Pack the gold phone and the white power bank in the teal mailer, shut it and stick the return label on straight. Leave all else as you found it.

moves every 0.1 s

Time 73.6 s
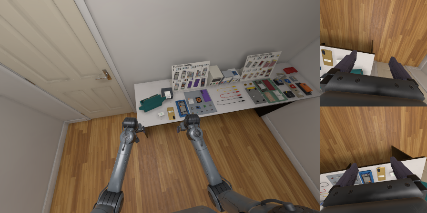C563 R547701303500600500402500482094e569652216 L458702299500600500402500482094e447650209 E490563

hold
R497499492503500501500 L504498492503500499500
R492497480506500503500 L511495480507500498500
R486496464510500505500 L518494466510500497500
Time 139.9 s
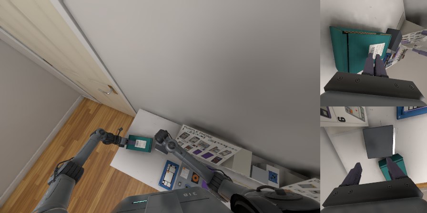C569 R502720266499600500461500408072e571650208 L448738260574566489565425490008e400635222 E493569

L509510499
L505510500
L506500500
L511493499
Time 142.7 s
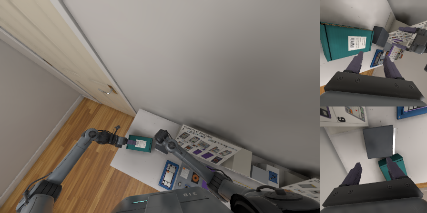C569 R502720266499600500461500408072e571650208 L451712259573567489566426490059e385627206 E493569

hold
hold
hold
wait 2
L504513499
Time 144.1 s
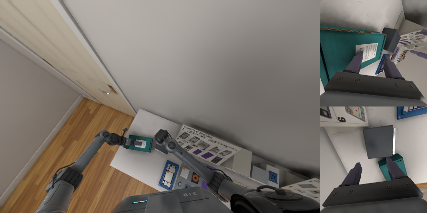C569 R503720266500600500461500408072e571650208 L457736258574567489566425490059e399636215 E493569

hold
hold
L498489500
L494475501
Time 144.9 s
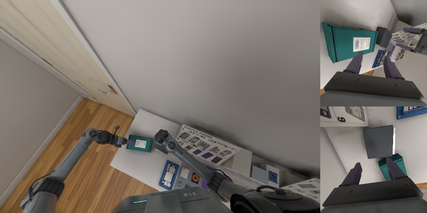C569 R502720266499600500461500408072e571650208 L447714260573567489567426490060e387629207 E493569

L481468503e477478498
L488479502
L495490501
L499497500
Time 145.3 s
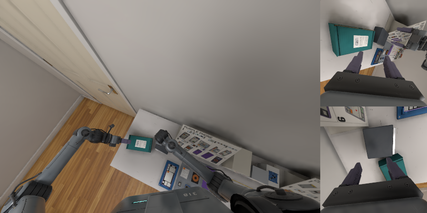C569 R502720266499600500461500408072e571650208 L442707261573567489566426490060e380622206 E493569

hold
hold
hold
hold
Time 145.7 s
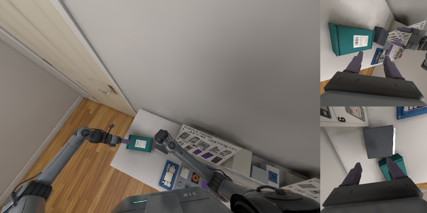C569 R503720266500600500461500408072e571650208 L442707260574567489566426490060e380622206 E493569

hold
hold
hold
hold
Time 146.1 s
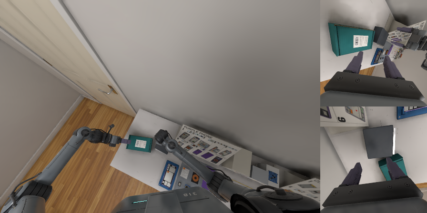C569 R503720266500600500461500408072e571650208 L442707260574567489566426490060e380622206 E493569

done
